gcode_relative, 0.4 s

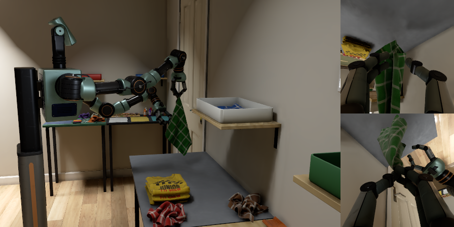R 707 -63 1203, 17 27 -95, -70 71 8, 0, tips 0 -4 144, 12 4 146, -12 4 147. L 684 42 1015, 19 -63 -75, 96 29 0, 31, tips 0 25 145, 12 -23 146, -12 -24 147. Base. Camera -137 -1629 1413, 44 88 -18, 89 -45 1

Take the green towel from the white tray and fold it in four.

T1 G91 G1 X-2.3 Y-1.8 Z-4.3 A0.1 B0.0 C7.3 S0.0
T2 G91 G1 X-6.8 Y4.0 Z-5.5 A0.0 B0.1 C-1.1 S31.0
